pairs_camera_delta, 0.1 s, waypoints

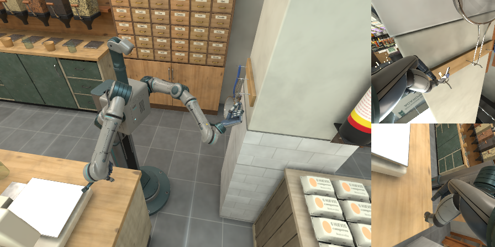R -379 265 1012, 30 59 75, -65 -46 61, 17, tips 15 22 122, 15 72 123, 6 37 87, -8 32 78, -18 32 70. L 270 -98 1045, 23 -94 -23, -96 -18 -22, 0, tips 17 -48 122, 16 -61 122, 6 -35 76, -8 -29 64, -18 -30 57. Camera 1897, 2 -73 -68

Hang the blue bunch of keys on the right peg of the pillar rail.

R: position x=+0 y=+0 z=+0 grip=+1 thumb thumb_x=+0 thumb_y=+0 thumb_z=+0 index index_x=+0 index_y=+0 index_z=+0 middle middle_x=+0 middle_y=+0 middle_z=-1 ring ring_x=+0 ring_y=+0 ring_z=+0 little little_x=+0 little_y=+0 little_z=+0 | L: position x=-1 y=-1 z=+0 rotation rx=+0.2 ry=+0.4 rz=+0.3 thumb thumb_x=-1 thumb_y=+6 thumb_z=+0 index index_x=-1 index_y=-6 index_z=+1 middle middle_x=+1 middle_y=+0 middle_z=+0 ring ring_x=-1 ring_y=+0 ring_z=+0 little little_x=+1 little_y=+0 little_z=+0
